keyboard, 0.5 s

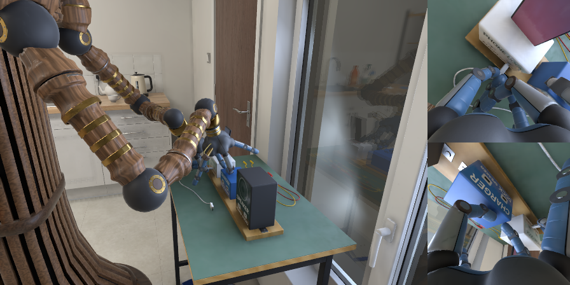R 53 474 1007, 29 94 17, -36 -6 93, 22, tips 0 -20 162, 143 0 160, 0 21 163, -145 0 158. L -40 510 1103, 43 87 22, 86 -47 19, 0, tips 0 -33 117, 10 1 179, 0 6 155, -10 0 179. Base. Camera 1369, 0 33 94, 100 0 0

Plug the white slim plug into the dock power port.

R> z9 thumb 0 -1 0 L> d6 r1 w1 i3 j1
